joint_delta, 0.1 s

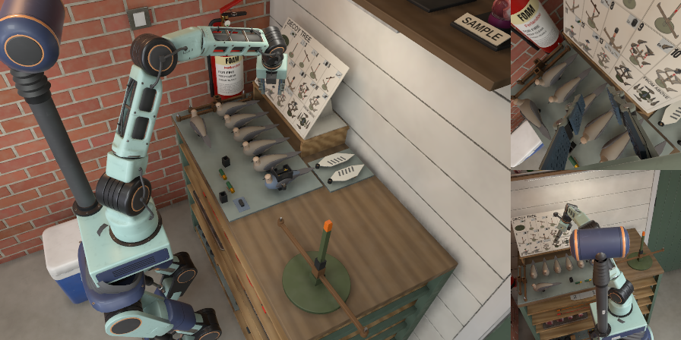R joints -39 29 -33 82 43 60 -66, 604 266 268, 23 41 -88, 87 -49 0, 45. Torso joints 328. Base. Camera 35 -785 1092, 30 63 -72, 90 -43 0

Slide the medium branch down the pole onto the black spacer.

R485523532494509476490500 B500500500
